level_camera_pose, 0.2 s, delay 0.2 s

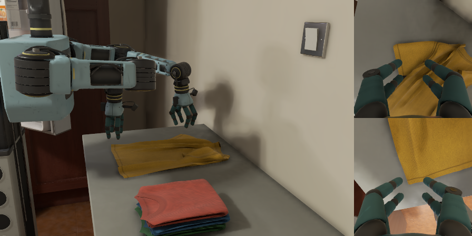R -241 444 1190, -4 100 6, -1 6 -100, 40, tips 19 -28 131, 19 28 131, -19 28 131, -19 -28 131. L 37 426 1282, 9 100 3, 72 -4 -70, 43, tips 19 30 131, 19 -29 131, -19 -29 131, -19 29 131. Base. Camera 1292, 1 30 95, 100 -2 0
R440611547496600506499506400040t500500500i500500500m500500500r500500500 L509607571509600503572496430043t500500500i500500500m500500500r500500500 B500500500

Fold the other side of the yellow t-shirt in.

R439612549499600501522501403040t499500500 L504611575502600501577499436037t500498501i500501501m500501501r500499501
